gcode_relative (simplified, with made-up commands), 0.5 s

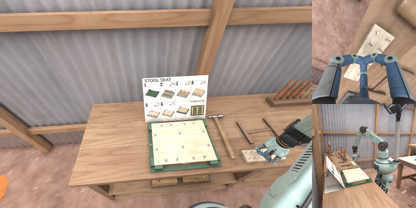R 279 -397 837, 0 0 -100, 100 -1 0, 0, tips 0 -5 132, 6 3 132, -6 3 132. Base. Head -5 48. Camera 48 203 1564, 67 -6 -74, -9 -100 0

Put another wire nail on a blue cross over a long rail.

G91 G1 X47.1 Y60.1 Z61.2 A0.0 B0.0 C0.0 S19.0
